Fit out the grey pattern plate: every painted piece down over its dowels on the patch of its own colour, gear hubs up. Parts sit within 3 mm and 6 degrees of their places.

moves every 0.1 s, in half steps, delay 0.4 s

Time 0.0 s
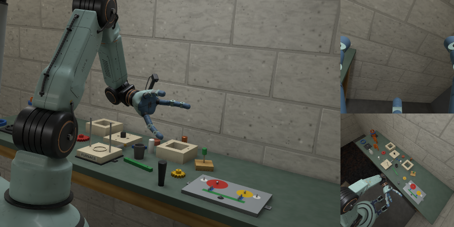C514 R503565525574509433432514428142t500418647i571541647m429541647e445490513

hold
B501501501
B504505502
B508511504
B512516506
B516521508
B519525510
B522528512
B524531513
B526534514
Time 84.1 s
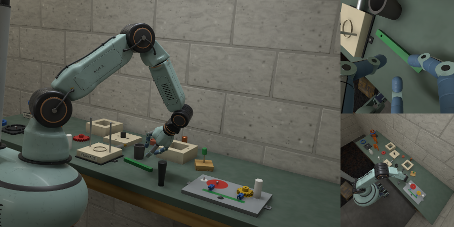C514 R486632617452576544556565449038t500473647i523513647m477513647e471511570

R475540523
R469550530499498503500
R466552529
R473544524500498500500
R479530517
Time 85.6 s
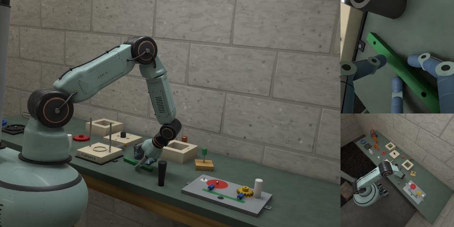C514 R476648625451576542557565449032t500473647i519511647m481511648e472521579

Ri493498498m506498498
Ri491498497m508498497
Ri490498496m510498496
Ri489499495m512498495
Rm513499495
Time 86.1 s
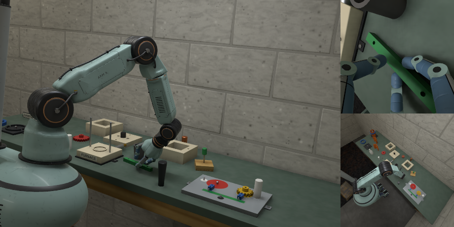C514 R476648625451576542557565449025t500473647i515508647m484508647e472521579

hold
hold
R500486500
R500468500
R500458500
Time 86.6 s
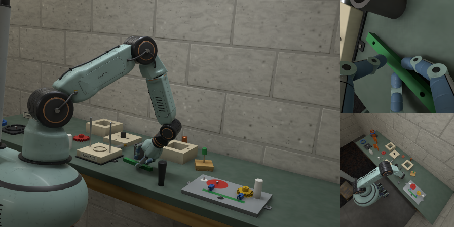C514 R476648625451576542557565449024t500473647i515507647m485508647e472521579

R500460500
R500476500
hold
hold
R513478490501506497500
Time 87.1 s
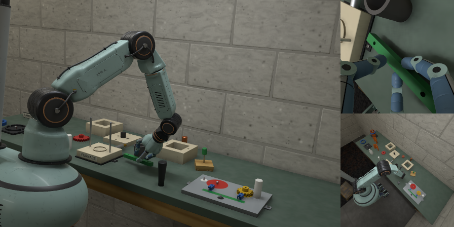C514 R476639625451576542557565449024t500473647i515508647m486508647e469515577

R524456479501514493500
R531452470497522493500
R531464470493530494500
R534472471491536495500
R532478472492536497500
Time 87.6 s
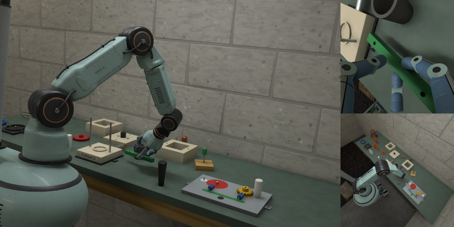C514 R479634623455577545556564447024t500473647i515508647m486508647e467510574

R532478472492536497500
R532480472492536497500
R531482474492536497500
R529484475492536497500
R529486475492536497500
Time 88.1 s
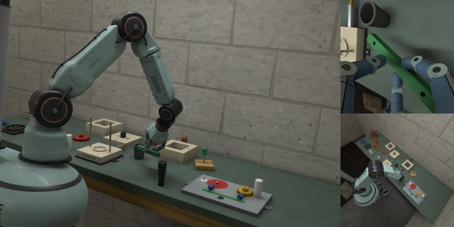C514 R489626615475582551536557426024t500473647i515508647m486508647e462500565

R531486474492536497500
R529486475492536497500
R531486474494536496500
R529488475495536498500
R529490475495538498500
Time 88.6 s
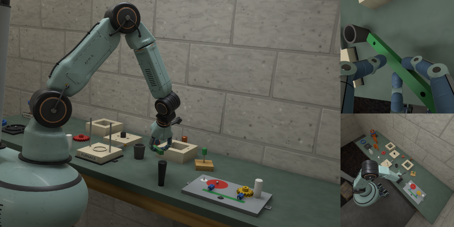C514 R498622608495586550510550414024t500473647i515508647m486508647e457494560

R529490477495538498500
R528490478495536498500
R527492476497536497500
R527492476497536497500
R529492475497538499500
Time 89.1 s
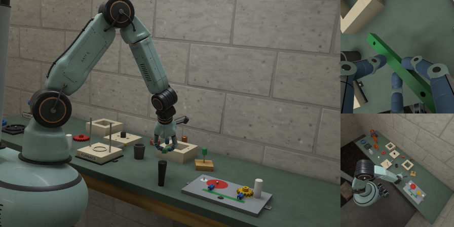C514 R506619601513589544480546414024t500473647i515508647m486508647e452490557

R529494477497538499500
R529494477497538497500
R529494477497538497500
R529494475498538496500
R529494477498536496500
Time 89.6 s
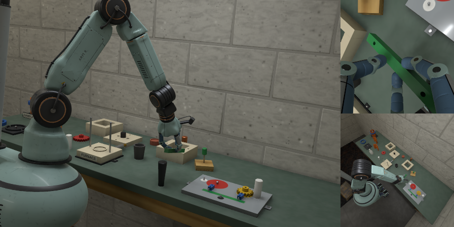C514 R514617594527589536455545423024t500473647i515508647m486508647e450488556

R529496477499536498500
R529498477500538496500
R529498477502538495500
R529498477502536495500
R531498476501536493500
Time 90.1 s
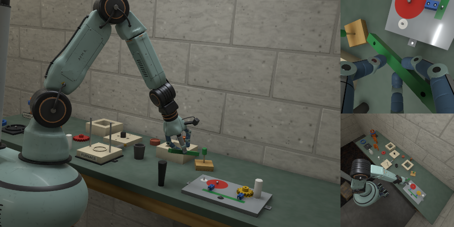C514 R522616588539589523432545442024t500473647i515508647m486508647e449488556

R533500476501536493500
R533502476503536492500
R533502476503536492500
R533502476505536491500
R533506476504536490500
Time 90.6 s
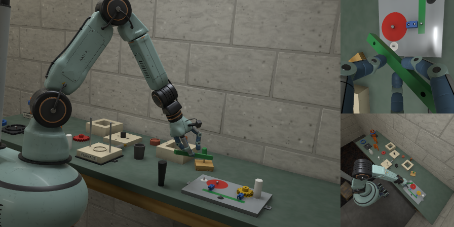C514 R532616580550586508418550472024t500473647i515508647m486508647e451490557

R535508475504536490500
R535510475504536490500
R537512474504536490500
R537516474503536490500
R537520474502536488500
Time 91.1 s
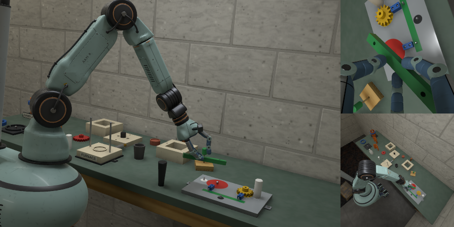C514 R540617573557582494418557499024t500473647i515508647m486508647e457493559

R537528474502536488500
R537538474502536488500
R537548474503534490500
R530558479500524496500
R522562485499514498500
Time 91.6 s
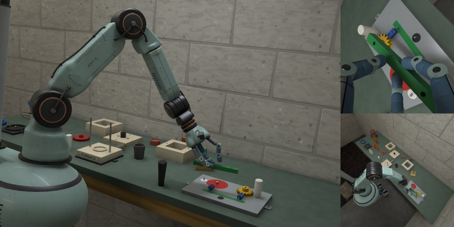C514 R550622565560577477428564528024t500473647i515508647m486508647e465501563

R512552493498506501500
R506536498
R500520500499500503500
hold
hold
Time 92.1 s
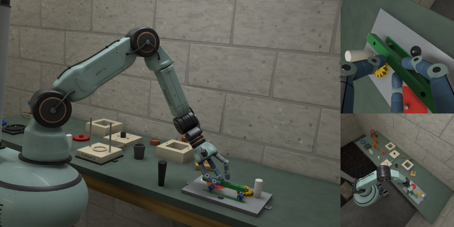C514 R557637560557575465438567541024t500473647i515508647m486508647e476515567

hold
R498502501499500498500
R497504499
R497506499
R500508500
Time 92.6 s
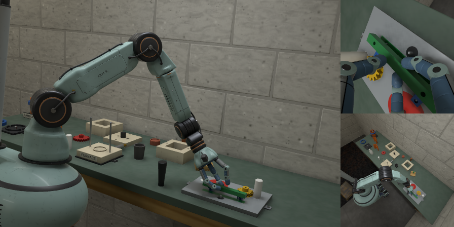C514 R557639560556575465437566541024t500473647i515508647m486508647e477517567

R501508502
R501506502
R500506500
R500506500
R500504500
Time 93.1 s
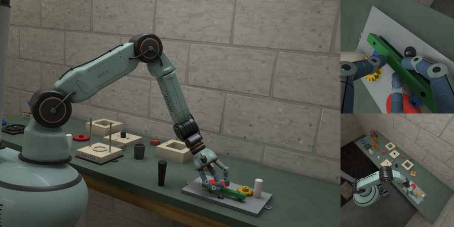C514 R556641560556575464437567541024t500473647i515508647m486508647e478519568

hold
hold
R500506500
R500510500502500499500
R500510500
R499508498
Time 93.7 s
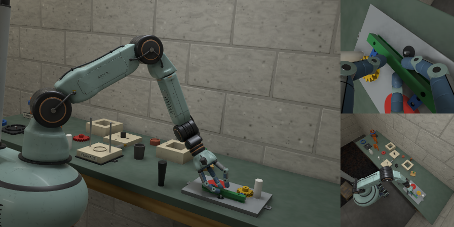C514 R556642560556575464437567541024t500473647i515508647m486508647e479519568

R500506500
hold
hold
Ri497502500m501500500
hold
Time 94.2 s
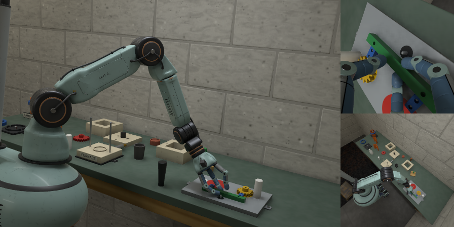C514 R556644560557575465438567541025t500473647i516507647m485507647e479521568

R502500499i499500500m501500500
R502498499t500499500i500500499m500501500
R504496498t500496500i502501499m498502499
R504494498t500494500i504502499m496503499
R502494499t500496500i510507499m489507499
R500492500t500502500i508506500m491506500
R500480504m495504500
R502464514
R503446538500498500500i500501500
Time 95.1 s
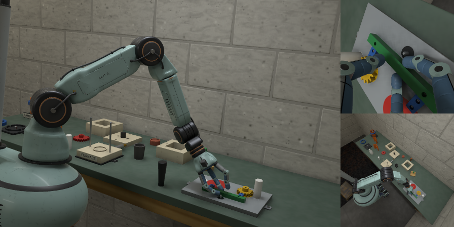C514 R557644560557575465438567541032t500468647i518509647m482509647e479520568

R499434561
R486434577500492500500
R471442583500486500500
R456450583500482500500
R447458580500480500500
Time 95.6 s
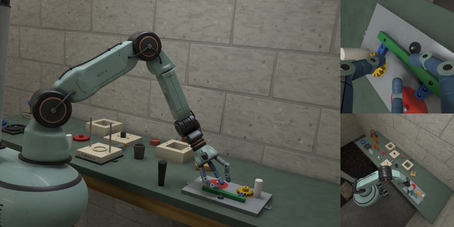C514 R557634565557575466437567541041t500471647i525514647m475514647e474514569

R439466579500478500500
R435470579500476500500
R432474576500476500500
R429478575500474500500
R426482573500474500500
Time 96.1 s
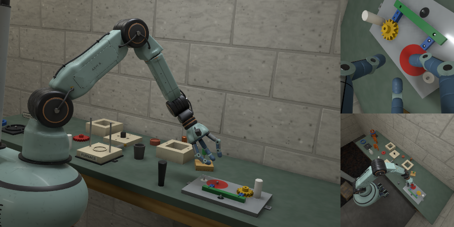C514 R545619590562574476432567529041t500471647i525514647m475515647e460504574

R424484572500472500500
R423486571500472500500
R422488569500472500500
R420490569500470500500
R420492568500470500500
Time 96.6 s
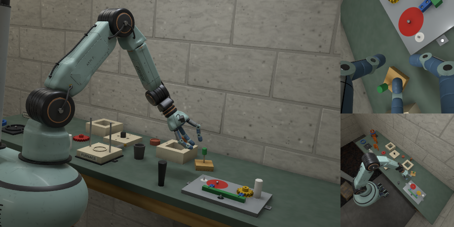C514 R526613611567574491427568511041t500471647i525514646m475515647e447497577

R419494566500470500500
R417494567500468500500
R416496565501468502500
R418496564503468501500
R416498565502468499500
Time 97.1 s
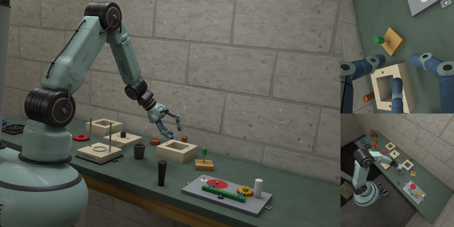C514 R504610630568573510427568491041t500471647i525514646m475515647e436493579

R416500563500468500500
R415502561500470500500
R415502561500470500500
R414502559500468500500
R414504559500468500500
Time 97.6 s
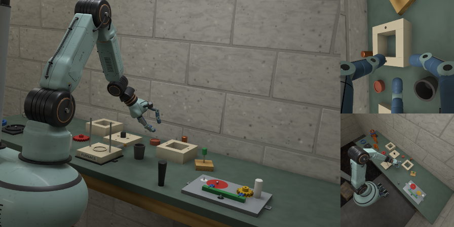C514 R481609649562573529434568470041t500471647i525514647m475515647e427492581

R413506557500470500500
R411508558501472502500
R410508559501472502500
R411510556500472500500
R408512555500472500500
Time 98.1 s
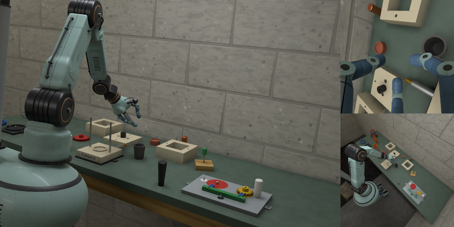C514 R459610664553573544444569454041t500471647i525514646m475515647e420493586

R407512553502472499500
R407516551501474502500
R410516550501478502500
R409520548500478500500
R404524546500478500500
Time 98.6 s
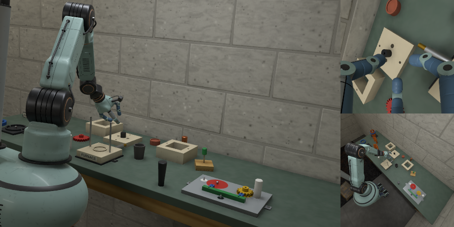C514 R434613679540573556457569441041t500471647i525514647m475515647e412497592

R404528540502482499500
R404532535503486501500
R408538525501490502500
R415544513
R435542499
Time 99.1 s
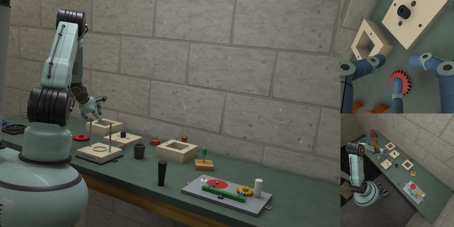C514 R409619692528573562470569434041t500471647i525514647m475515647e402505600

R458536487
R481520491
R494508496500500500500
hold
hold
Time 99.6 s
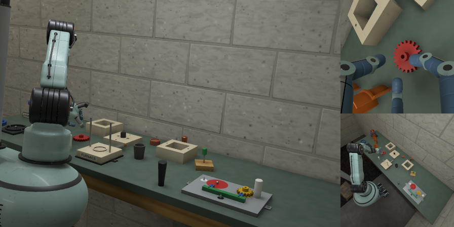C514 R387630696525573564474569432041t500471647i525514647m475515647e391514606

R508516518
R515534537
R519546546
R519544546
R516538539
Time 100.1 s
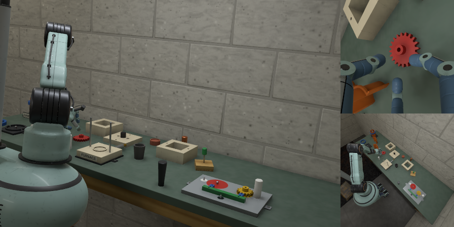C514 R385632695525573564474569432041t500471647i525514647m475515647e391516607

R510528529
R506518519
R505512511
R502508506
hold
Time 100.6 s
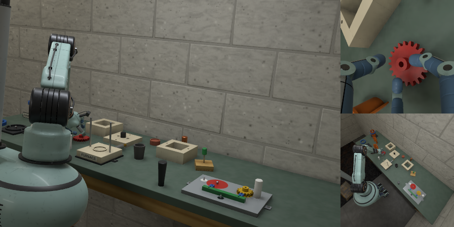C514 R390644707525573564474569432041t500471647i525514646m475515647e392529614

hold
Ri492495500
Ri491495501m509495501
Ri490494500
Ri496498500
Ri498499499
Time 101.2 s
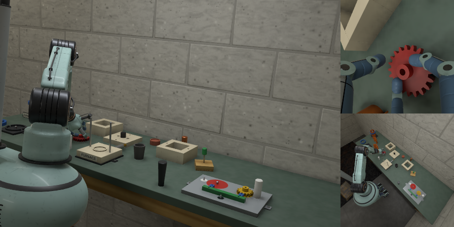C514 R391645708525573564474569432041t500471647i525514646m476514646e392531615

Ri497500498
Ri496500497
Ri495500496
Ri494499496
Ri494499498
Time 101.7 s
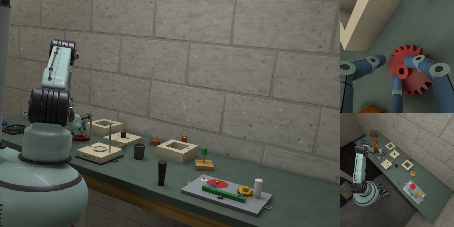C514 R391645708525573564474569432031t500471647i518510647m481510648e392531615

hold
hold
R500484500
R500468500
R499460498
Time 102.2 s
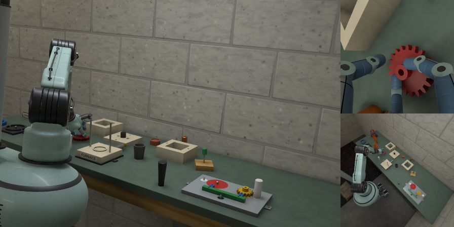C514 R391645708525573564474569432030t500471647i516510645m481509648e392531615

R499460498
R500474500
hold
hold
hold
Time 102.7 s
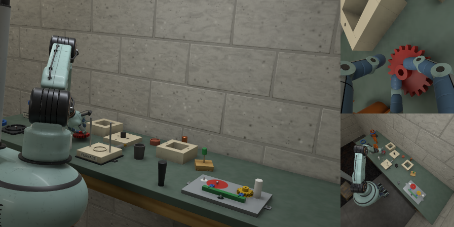C514 R391638708525573564474569432030t500471647i516510646m480510649e393525613

R521478504504504500500
R545454503504508500500
R569448489500508500500
R586458473496506500500
R594466461492504501500
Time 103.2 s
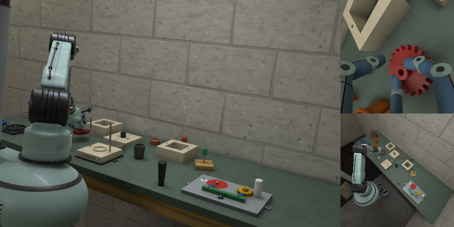C514 R392635709525572565473570433030t500471647i516510646m480510649e394524612

R593476453487504501500
R595482448486504502500
R592484445486502503500
R593486442489502505500
R593490442491502504500
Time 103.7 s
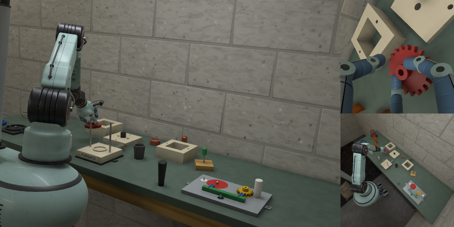C514 R415624701528575560469566432030t500471647i516510646m480510649e406511605

R589494442491502504500
R589496442491502504500
R590496439493502505500
R589496438493502505500
R588498436495502504500
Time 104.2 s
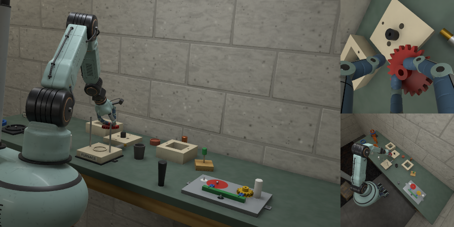C514 R437621688526581553466559427030t500471647i516510646m480510649e419502596

R589500438498502505500
R586502436498502505500
R586502436498504505500
R586504436500504504500
R586504436500504504500
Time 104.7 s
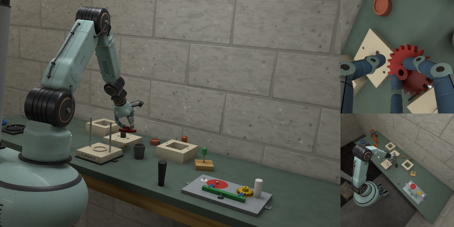C514 R461620671523585548462553424030t500471647i516510646m480510649e431497588

R586504436502504504500
R584504435503504503500
R586506435505504502500
R584506435504506500500
R584506435506506500500
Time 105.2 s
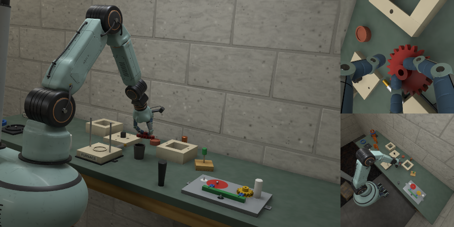C514 R485620654520586547457551426030t500471647i516510646m480510649e443496580

R584506435508506499500
R585508433509506496500
R582510432508506494500
R584512431508508494500
R581512430508508494500
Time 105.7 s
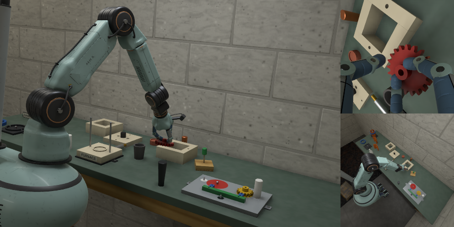C514 R511622634521583552453555431030t500471647i516510646m480510649e455498572

R581514430508508492500
R577516429507508491500
R576518428507508491500
R574518427507510491500
R573522425505512491500
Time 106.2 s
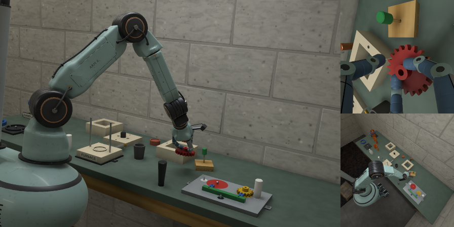C514 R533625615529577557452563439030t500471647i516510646m480510649e468504563

R568526422501512493500
R553530429498512496500
R540530438500512500500
R520526455499510503500
R507520469499508503500
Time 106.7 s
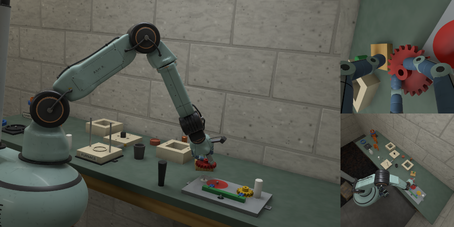C514 R551630597539572558452569446030t500471647i516510646m480510649e480512553

R499512487
hold
hold
hold
R501500502497500503500
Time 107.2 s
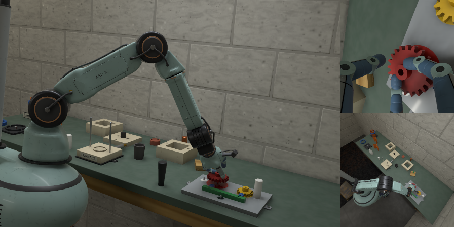C514 R558637584543572554447569450030t500471647i516510646m480510649e484517549

R502500504495500504500
R502504504
R501508502
R500508500
R500508500
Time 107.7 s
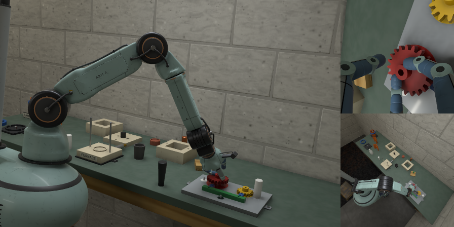C514 R559637584542574553446567450030t500471647i516510646m480510649e484517549

R500510500
R500512500
R499512498
R497512499
hold
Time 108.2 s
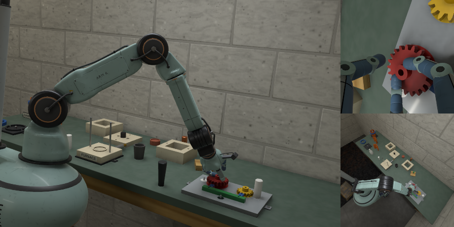C514 R559640584542574552446567449030t500471647i516510646m480510649e485519550

R500502500
hold
hold
R501500502i501501501m503500499
R501498502i500500501m501500500
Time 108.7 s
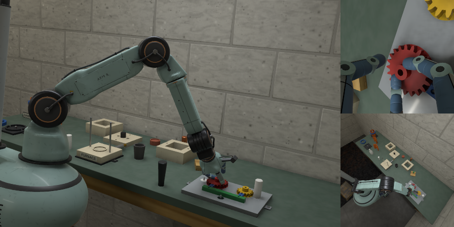C514 R558642584542574552446567449030t500471647i516509645m480509648e486520550

R502496504t500499500i501501500m499501500
R502496504501498502500t500496500i502501499m497502500
R501494502t500494500i504502499m495503500
R500492500500500500500t500493500i512507500m489507499
R499478498t500499500i510507501m492506499
R493462499t500501500i507505501
R478438505501500497500m499502499
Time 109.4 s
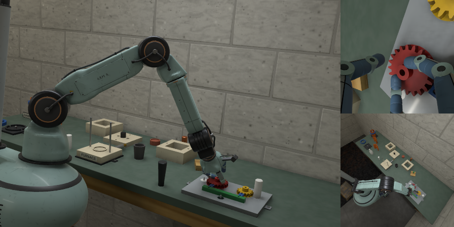C514 R559641585541574553446566449038t500467647i520511645m477511648e486520550

R461420512
R443422519498500501500i501500500
R426430526494502507500
R417440530494502511500
R412450532492502512500
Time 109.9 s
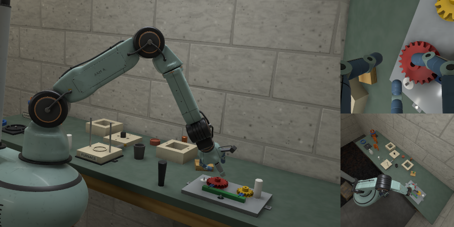C514 R553626586542574553447567449051t500466647i528517646m470516647e478509550

R408458534491502510500
R404464535491502510500
R402468536490502508500
R402472534490502506500
R402476534492500506500
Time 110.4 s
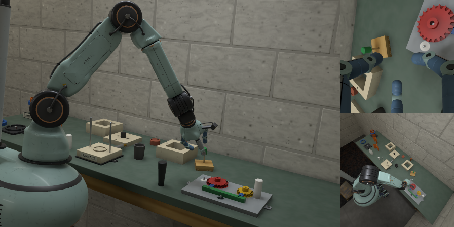C514 R530611594537580547440559446051t500466647i529517646m470517647e457491553

R402478536493500503500
R400482537494498500500
R400484535496498500500
R402488534496496500500
R400490537497494499500
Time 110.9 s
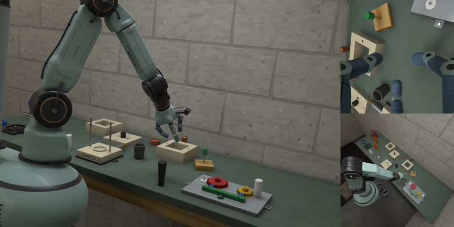C514 R503603604535585539437553443051t500466647i529517646m470517647e435481553

R400492537497492499500
R400492537498492496500
R400494537498492496500
R399496537501490497500
R400500537501488497500
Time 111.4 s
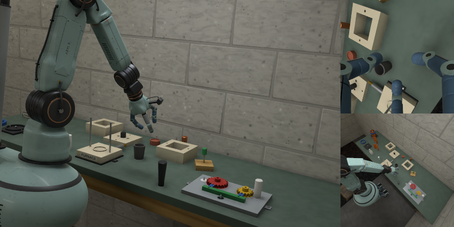C514 R476599614535585538441552438051t500466647i529517646m470517647e420477549

R400500537502486495500
R400500537505486496500
R401502538507486495500
R403504538507486497500
R403508538509486496500
